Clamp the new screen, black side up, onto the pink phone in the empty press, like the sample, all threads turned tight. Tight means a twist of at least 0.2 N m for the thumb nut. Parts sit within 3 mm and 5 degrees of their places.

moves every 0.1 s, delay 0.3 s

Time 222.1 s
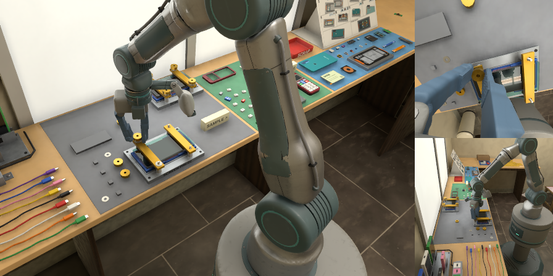C543 R469677433501600500600499501023e523552384

R495500496500559501500
R494500497500559501500
R494500498500559501500
R494500500500559501500
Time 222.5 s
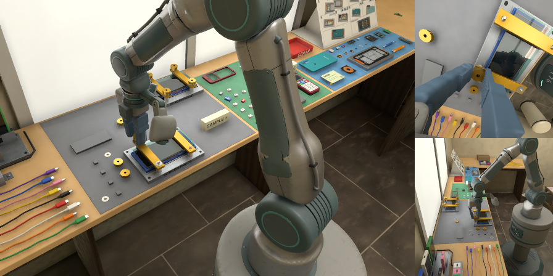C543 R468677431501600500573499431023e523551383

R494500501500559501500
R495500502501559501500
R496500503501559501500
R497500504501559501500
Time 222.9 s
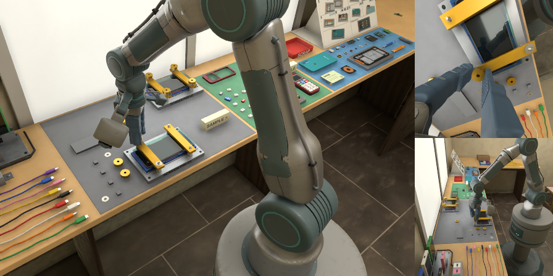C543 R465677430501600500482500402023e521552383

R498500505501559500500
R499500505501559500500
R500500505501559500500
R502500505501559500500
